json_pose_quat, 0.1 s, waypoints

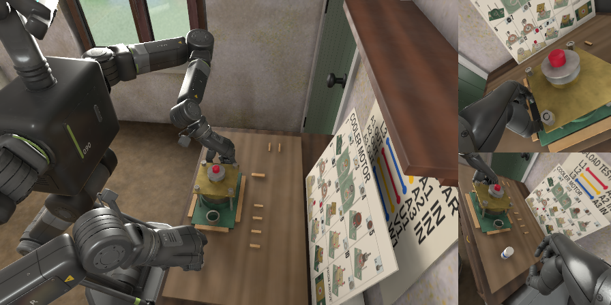R 394 -274 164, -1 0 -100, 81 58 -1, 9, tips 17 30 106, 18 65 108, 6 43 74, -10 40 66, -21 39 59. L 407 86 38, 0 -14 -99, -100 -3 0, 23, tips 15 -21 124, 15 -74 125, 6 -44 72, -10 -40 64, -21 -39 58. Base. Camera 546 -530 744, -13 70 -70, 99 15 -3
{"right": {"position": [0.394, -0.274, 0.164], "rotation": [0.002, -0.457, -0.889, 0.002], "gripper": 0.009, "thumb": [0.017, 0.030, 0.106], "index": [0.018, 0.065, 0.108], "middle": [0.006, 0.043, 0.074], "ring": [-0.010, 0.040, 0.066], "little": [-0.021, 0.039, 0.059]}, "left": {"position": [0.407, 0.086, 0.038], "rotation": [0.049, 0.715, -0.696, 0.049], "gripper": 0.023, "thumb": [0.015, -0.021, 0.124], "index": [0.015, -0.074, 0.125], "middle": [0.006, -0.044, 0.072], "ring": [-0.010, -0.040, 0.064], "little": [-0.021, -0.039, 0.058]}, "base": [0.000, 0.000, 0.000]}

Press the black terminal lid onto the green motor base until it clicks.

{"right": {"rotation": [0.001, -0.461, -0.888, 0.003], "gripper": 0.010, "ring": [-0.010, 0.040, 0.065]}, "left": {"position": [0.407, 0.086, 0.042], "gripper": 0.019, "thumb": [0.015, -0.023, 0.124], "index": [0.015, -0.072, 0.125], "middle": [0.006, -0.043, 0.071], "ring": [-0.010, -0.040, 0.063], "little": [-0.021, -0.040, 0.057]}}
